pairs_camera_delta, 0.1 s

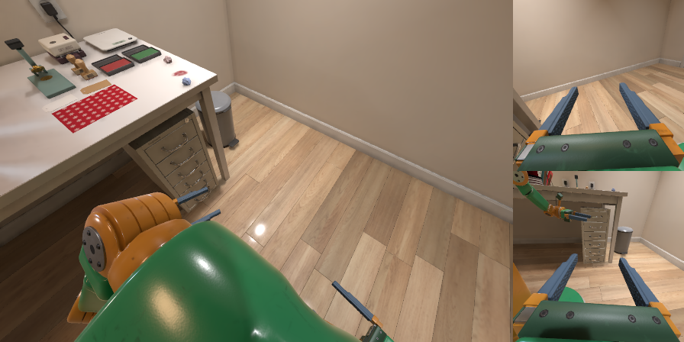R 176 324 448, -66 -53 54, 75 -52 41, 80. L -150 98 580, 83 -39 41, 55 72 -42, 80. Camera 1115, 0 -57 -82

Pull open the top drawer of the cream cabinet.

R: position x=+1 y=+12 z=+18 | L: position x=+0 y=+12 z=+17
